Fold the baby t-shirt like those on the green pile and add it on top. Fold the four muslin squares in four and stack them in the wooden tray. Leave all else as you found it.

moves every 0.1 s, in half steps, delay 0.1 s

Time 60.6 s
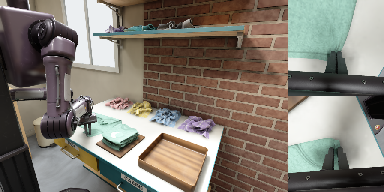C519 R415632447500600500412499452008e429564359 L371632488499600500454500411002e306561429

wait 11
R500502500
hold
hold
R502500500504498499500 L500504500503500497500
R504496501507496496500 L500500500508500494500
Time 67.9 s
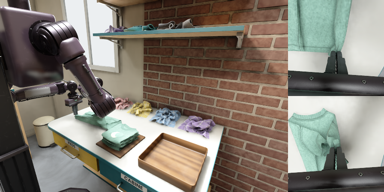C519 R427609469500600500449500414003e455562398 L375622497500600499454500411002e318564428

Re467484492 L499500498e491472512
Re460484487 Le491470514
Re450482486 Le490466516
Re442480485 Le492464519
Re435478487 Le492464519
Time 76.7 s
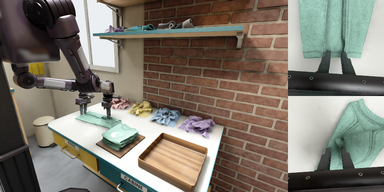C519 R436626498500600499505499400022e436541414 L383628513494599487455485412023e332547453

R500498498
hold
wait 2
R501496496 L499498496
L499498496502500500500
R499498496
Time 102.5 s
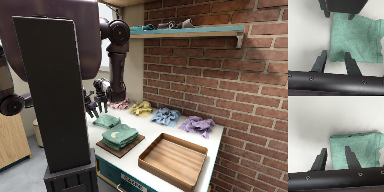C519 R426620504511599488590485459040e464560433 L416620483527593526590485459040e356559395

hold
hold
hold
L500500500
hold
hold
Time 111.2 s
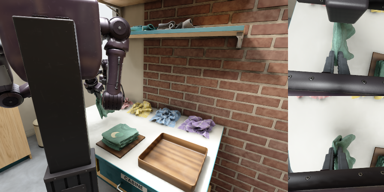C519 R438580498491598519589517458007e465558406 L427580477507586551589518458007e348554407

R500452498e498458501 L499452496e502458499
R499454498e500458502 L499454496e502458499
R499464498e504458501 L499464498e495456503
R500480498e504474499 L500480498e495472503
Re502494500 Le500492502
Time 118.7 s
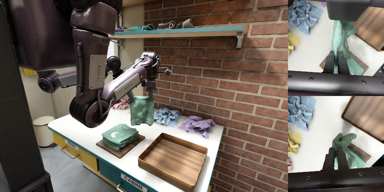C519 R510567433506598521500522402007e459546352 L487567433544588519499522402007e382545429

R489498530504518507500 L492498545505518505500
R487498528504518507500 L490498543505518505500
R488498526504518507500 L490498543504518507500
R486498525504520507500 L491498541504518507500
R486500525504520507500 L492500541505518505500
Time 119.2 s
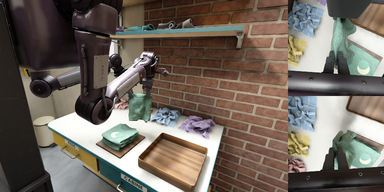C519 R507567441502597525481525405007e461546356 L485567446541590514480524405007e382547418

R486502525504518507500 L491502539505518505500
R486502525506518508500 L489504539505520505500
R484502523506518508500 L491504539505520505500
R484504523505518505500 L491504539505518505500
R484506523505518505500 L491504537505518505500
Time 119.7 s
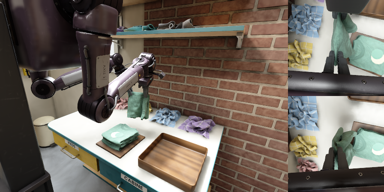C519 R504568449500596529462527411007e461546359 L483568458539592511462526411007e386546413

R484506523504518507500 L491504537505518505500
R485504519504516507500 L490506533505516505500
R487504513505514505500 L492504525505512503500
R490502508503510503500 L495502513503508503500
R494500501
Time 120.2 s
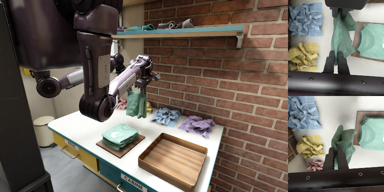C519 R500570455499594533447527420007e462546359 L481570467536593509447528420007e391545412

L498498500
hold
hold
hold
hold
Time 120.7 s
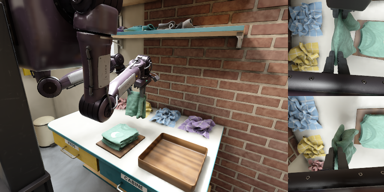C519 R499570455500594533446528421007e462546359 L481570468535593509446528421007e391545413

hold
L499498498500502500500
hold
hold
hold
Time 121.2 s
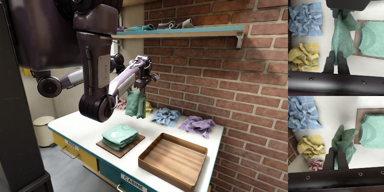C519 R499570455500594533446528421007e462546359 L481570468535593508445528421007e392545413

hold
hold
hold
hold
hold
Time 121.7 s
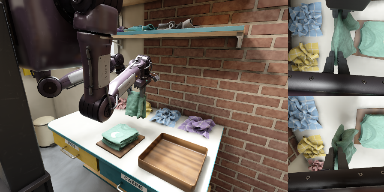C519 R499570455500594533446528421007e462546359 L481570468535593508445528421007e392545413

hold
hold
hold
hold
hold
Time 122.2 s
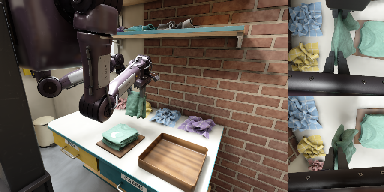C519 R499570455500594533446528421007e462546359 L481570468535593508445528421007e392545413

hold
hold
R497508497 L495510497
R495520495 L493522496501498502500
R492530490 L490530491503498505500
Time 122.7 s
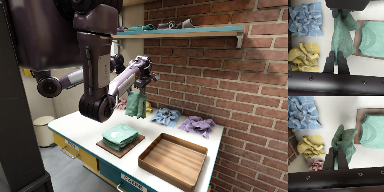C519 R499571455500594533446528421007e462546359 L481571468535593508445528421007e391545412

R489536485 L486536489503500505500
R488538483 L485540484503500503500
R486538482 L486538482503498503500
R485538478 L484538480
R483534476 L483536476e487500476
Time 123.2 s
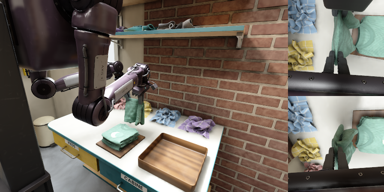C519 R497581452500594533446528421007e459546353 L478581465531594511446528421007e385546412

R482522473 L480522471
R481508469502500499500 L479508468502502499500
R475500466 L475500467503502497500
R472496463503500497500 L473496465501500496500
R474496463505500497500 L472496463503500497500
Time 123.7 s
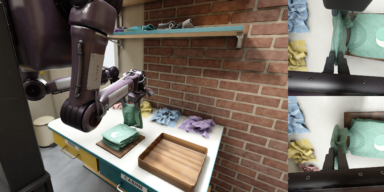C519 R492586444500594534446529421007e456545342 L473586457533594512445529421007e378547406

R476498464505500497500 L474498463505500495500
R475502466505500495500 L476502464505502495500
R476504464507500496500 L475504466505502495500
R476506464507500496500e505480442 L477506466506500493500
R477508466507500496500e513480445 L477508466506500493500
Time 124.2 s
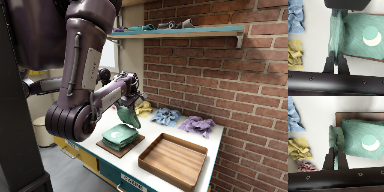C519 R485587434504592539447535423007e457541326 L466587447537592516446535423007e364545402

R482508473507500496500e519482455 L480508473505500495500e464490486
R484506480505500497500e516486467 L484506480505500497500e476492488
R493502488e508494483 L493504488e487496495
Re503498497 Le494498499
R500500500
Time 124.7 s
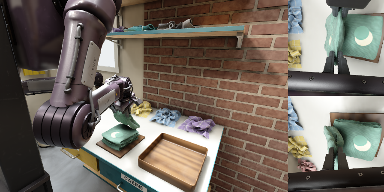C519 R480588428507590544449541424007e461537315 L461588440541589520448540425007e356543399

hold
L498498500
hold
hold
R499500496 L498498500500500498500
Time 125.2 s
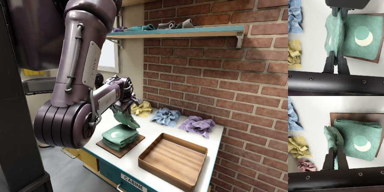C519 R480589428507590543449540424007e461537315 L461589441540589520448540424007e356543400

hold
R499498498
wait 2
R499500498 L497500497
R494504492502500499500 L494504492502500499500
R489508485505500497500 L489510485504500499500
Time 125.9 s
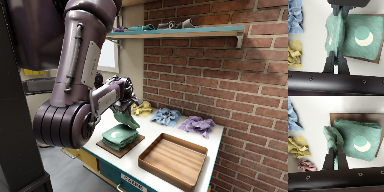C519 R480589427507590543449540424007e461537315 L461589441541589520448540424007e356543399

R485512478505502495500e515484471 L485516478507500497500
R481516475507500496500e514482468 L481518475507500496500
R481520475507500496500e512480468 L481520475507502496500
R483522476508500494500e508480473 L483522476507502496500
R485524478508500494500e505482477 L483524478507500496500
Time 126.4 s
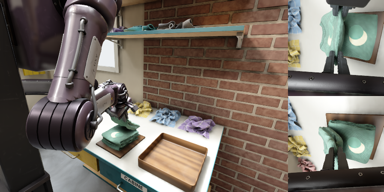C519 R477593422510587548450546427007e464533307 L458593435544587524449546427007e349540398

R485524478507500496500 L483526478507500496500
R485526478507500496500 L485528478507500496500
R485528478505500495500 L487528478505500495500
R486528480505500497500 L486528480505500495500
R486530482505500497500 L486530482507500497500
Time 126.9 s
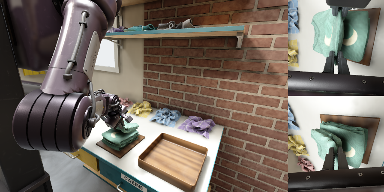C519 R472601416514583554453554430007e465528301 L453601429548582530452553430007e342537396

R488532483505500497500 L488530483505500497500
R489530485505500497500 L489530485503500497500
R491526488 L491526488502500499500
R494520490502500499500 L494520492502500499500
R497510495 L497510495
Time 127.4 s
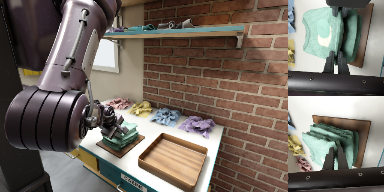C519 R469609412516580557454557432007e465527300 L450609425550580533453557433007e341536395

hold
hold
hold
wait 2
R501500502 L501500502
hold
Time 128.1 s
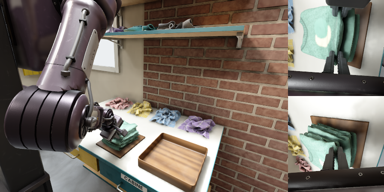C519 R469610411516580558454558433007e465527300 L450610424550580533453557433007e341536395

L500500500
hold
R500500500
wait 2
R497504495500502500500 L497504497
R494506490498502501510 L494506492500500500510
R492504490495500503500 L492504490495500503500
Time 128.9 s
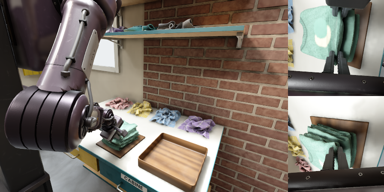C519 R469611411516580557453557433007e465527300 L450611424550580533453557433007e341536395

R492502490493500504515 L492502490492500506514
R492500490490500506500 L492500490492500506500
R494498492492500506504 L494500492493500504505
R494500492492500506500 L494500492490500506500
R492500490490500506500 L492500490490500506500
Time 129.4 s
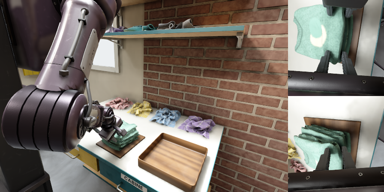C519 R467611408512585551451550429026e464527299 L448611421546584528451550429026e341535395

R492498490490500506500 L492498490492500506500
R492498490492500506500 L492498490492500506500
R491498488492500506500 L493498488490500506500
R493498488491500504500 L491498488490500506500
R494498490493500504500 L492498490493500504500
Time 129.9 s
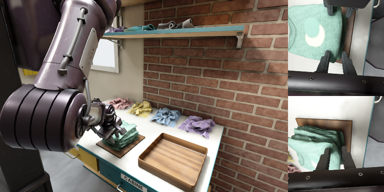C519 R465611405507590544448541425026e464526299 L446611418541589520448541425026e341535394

R493498494495500505500 L496498493495500503500
hold
L498500500
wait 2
R501484494498500501503 L494484499495500503503
R502466490493500504505e496490491 L490466500492500506505
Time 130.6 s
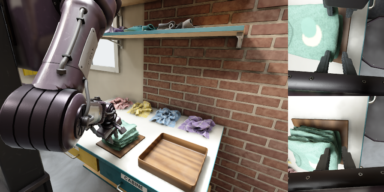C519 R464611404505591541447537424026e464526299 L445611417539590518447538424026e340535393

R507454489488500506500e496492493 L489452504491498510500
R512446493485500505507e499498498 L490446510491498512507
R520444503485500505500e502510511 L497444522491498514500
R530446513485502503500e501524523 L503446531492498517500
R537450525483502502500e494536542 L510450543494498517500
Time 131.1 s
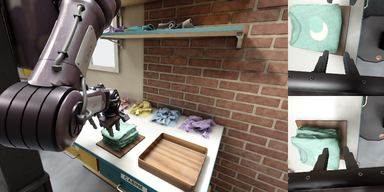C519 R467598402501595531446526420033e464525298 L443598419530595510445526420033e342537398

R541454536483502502503e491544557 L515454553494498515503
R537464535487502503500e490542559 L517464551495498513500
R529476527491502502500e494534552 L514476538495498511500
R513486513496500501500e500520529 L508486518
Re502506509
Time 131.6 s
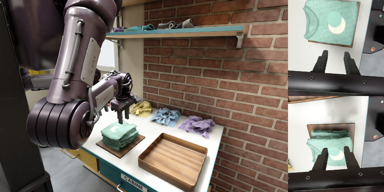C519 R477587411499598518444515419036e461536312 L447587432517598505444514418036e354543420

hold
hold
hold
L500500502
R500500500 B503503500
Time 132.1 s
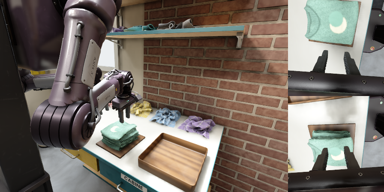C519 R478586411499598518444514418036e462536313 L447586432516599505444514418036e354543420

B511511499
B522522497
B531532496
B536537496
B537538497
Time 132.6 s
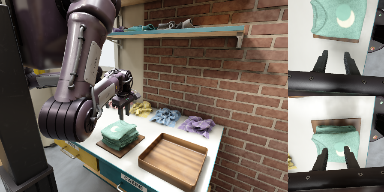C519 R476586421499598518443515419036e459536325 L445586442516598506444514419036e352543432

B534534497
B527527497
B516516498
hold
hold
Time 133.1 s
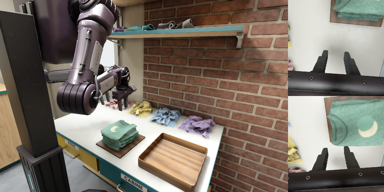C519 R471587446500599517443514419036e453536346 L441587468517598505443513419036e348543457

hold
hold
hold
hold
hold
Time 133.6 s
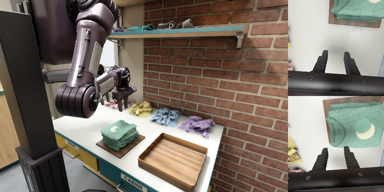C519 R472586444499598518442514419036e453536347 L441586466516599505443514419036e348543456

hold
hold
hold
R509502516498498500500 L507502516500498502500
R518504539 L516506537500496502497
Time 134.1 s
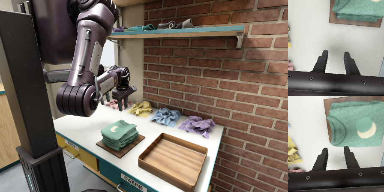C519 R472586445499598517443514419036e454537349 L441586467516599505443514419036e349544455

R530508558496498499500 L524508555497494503500
R536510568494496499497 L529510568497494505500
R537510572494494501500 L532510573499494504500
R537510572496494501500 L531508571499492504500
R537508572496496499500 L529508568499492504500
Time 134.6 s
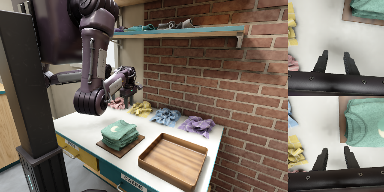C519 R480589460499599513446510417036e456545367 L448589482512599504446510416033e361546452

R535508572497496497500 L529508570499492504497
R537508570496496499500 L531510571499492506500
R537510570496496499500 L531510571499492506500
R537510572496494499500 L531508571499494504500
R537508572494494499495 L529508570499494504500
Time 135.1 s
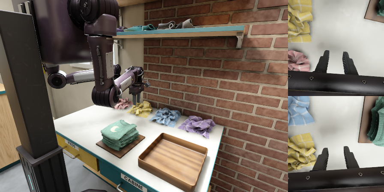C519 R490592481499600508449506414033e463547391 L457592502507600502453505412030e379546457

R537508572494496499500 L529510570499492504500
R537508570496496499500 L531508571501492504497
R535508570496496499500 L531508569499492504500
R533508569496496499500 L530508566499492504496
R530506558499496498500 L524506555499494504500
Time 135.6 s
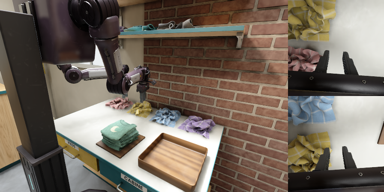C519 R501595502499600502453501412028e472540414 L466595523502600501459501409030e396540466

R522504540499496498497 L515502540500496502500
R510500517498498500497 L506500518
R501496502 L500498502
L497496497502500500500
hold
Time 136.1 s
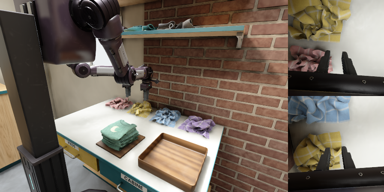C519 R506597512500600500456499410025e476533426 L470597532500600500462500408026e404534472

R499500498
hold
hold
hold
hold
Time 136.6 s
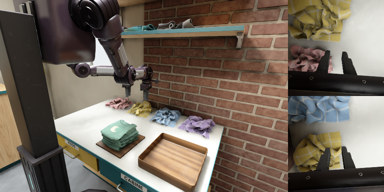C519 R506597512500600500456500410025e476533426 L470597532500600500462500408026e404534472

hold
L499498498
R499498496 L499498498
L497496497
R497498495
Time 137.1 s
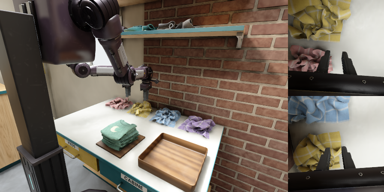C519 R506597512500600500456500410025e476533426 L470596532500600500462500408026e404534472

hold
L499498498
hold
R500502498 L499502498
R500512498e501510506 L499514498e507510504
R499528498e499530506 L499530498e507528504
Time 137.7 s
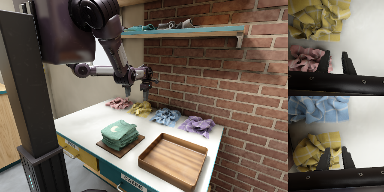C519 R506597511500600500456500410025e476534425 L470597532500600500462500408026e404535472

R497542497e501538506 L499542498e507538504
R498550500e503536507 L498550500e508536502
R498548500e503536507 L498546500e508536502
R499540498e501538506 L499538498e505538503
R499540498e501538504 L499540496e505538503
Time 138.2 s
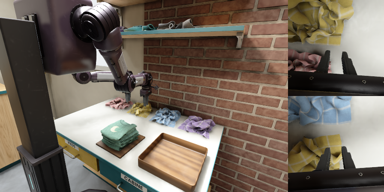C519 R506609511500600500456500410025e476544426 L470609532500600500462500408026e405545472

R499540498e503538505 L499540498e505538503
R499534498e503538505 L499534498e503538505
R500520498e501532504 L498520500e503532505
hold
R499498498 L499498498
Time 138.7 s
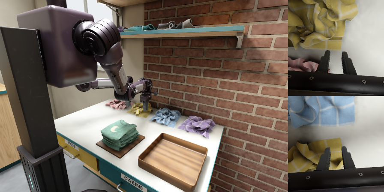C519 R506619511500600500456500410025e476555426 L470619532500600500462500408026e405556472

hold
hold
hold
hold
Le497500503
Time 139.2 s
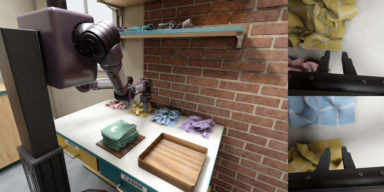C519 R506619511500600500456500410025e476556426 L470619532500600500462500408026e405557472

hold
Le490502506
hold
Le492502506
hold
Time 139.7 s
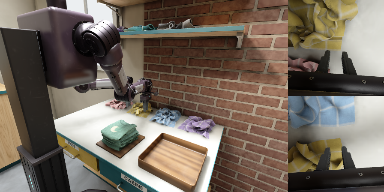C519 R506619511500600500456500410025e476555426 L470619532500600500462500408026e402558472

R499502498 L496502499
R499510498 L498510500e500496510
R498520500502498500500 L498522500
R498528500502496499500 L496528499
R498534500500496498500 L499532498500502500500
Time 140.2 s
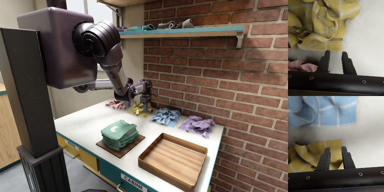C519 R506622512500600501457500410025e476555426 L470622532500600500462500408026e400558474

R498534500500496500500 L498534500
R498530500500496500500 L498532500500502498500
R499524498 L496524499
R499514498500498500500 L497514497
L497506497
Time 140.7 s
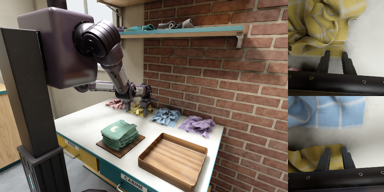C519 R506631512500600500459500409025e477554428 L469631532500600500461500408026e401558474

R499498498
hold
hold
R499500498
L498502500
R499500498 L499504498
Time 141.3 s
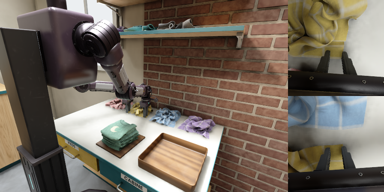C519 R506632512500600500460500408025e477553428 L469632532500600500461500408026e401558474

R500500498 L499504498
R500500498 L499504498
R499502498 L499506498
R499504498502500500495 L499504498500500500493
R499506498
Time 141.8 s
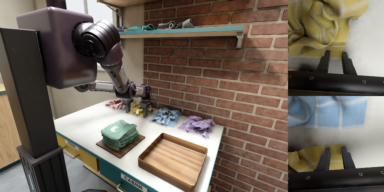C519 R506632512500600501460501408025e477553429 L469632532500600500461500408026e401557475

hold
L499506498500500502504
hold
L499504498
R499506496500500500493 L499504498498500500494
